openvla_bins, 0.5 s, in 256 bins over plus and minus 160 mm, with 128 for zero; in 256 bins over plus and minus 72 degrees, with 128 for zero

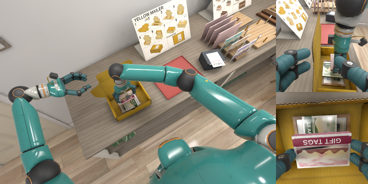R -67 23 790, 10 47 88, -89 44 -14, 80, tips 0 -48 146, 12 49 147, -12 49 147. L -244 -44 632, 82 -25 51, 49 75 -43, 36, tips 0 27 146, 12 -26 147, -12 -26 147. Base. Camera 1609, -11 -47 -88

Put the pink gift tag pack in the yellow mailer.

132 147 168 128 127 128 133 128 128 128 128 128 128 128 128 128 128 128 128 128 128 128 73 128 128 128 128 128 128 128 128 128 128 128 128
